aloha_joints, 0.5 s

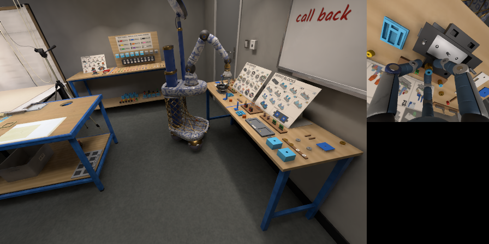R joints 10 22 15 121 -9 37 -105, 442 15 802, 0 0 -100, -42 91 0, 27, tips 0 -22 146, 19 11 146, -19 10 147. Torso joints 430. Base. Camera 429 -1674 1392, -25 81 -53, 97 24 -9
[0.183, 0.387, 0.254, 2.119, -0.153, 0.648, -1.826, 0.19, 0.000, -0.022, 0.146, 0.019, 0.011, 0.146, -0.019, 0.010, 0.147, 0.430, 0.000, 0.000, 0.000]

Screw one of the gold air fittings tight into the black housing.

[0.339, 0.408, 0.437, 2.123, -0.279, 0.655, -2.484, 0.13, 0.000, -0.018, 0.146, 0.015, 0.009, 0.146, -0.014, 0.008, 0.147, 0.430, 0.000, 0.000, 0.000]
